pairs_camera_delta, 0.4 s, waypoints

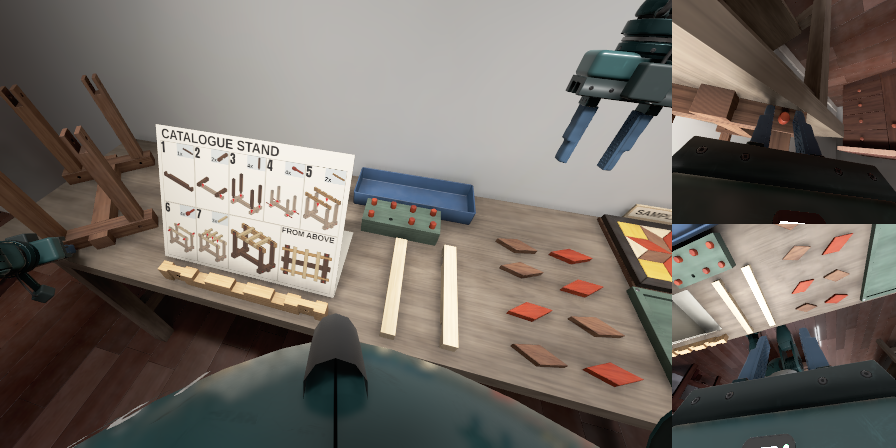R 348 -94 384, -9 83 56, 94 25 -22, 43. L -650 67 653, -30 1 95, -90 32 -29, 27. Base. Head 0 48. Camera 1351, 0 -67 -74

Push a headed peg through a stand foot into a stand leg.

R: position x=+0 y=+0 z=+0 | L: position x=+1 y=-1 z=-3 rotation rx=+0.4 ry=-0.1 rz=-0.1 grip=+1 | base forward=+0 left=+0 turn_left=+0.0 | head pan=-0.1 tilt=-0.1
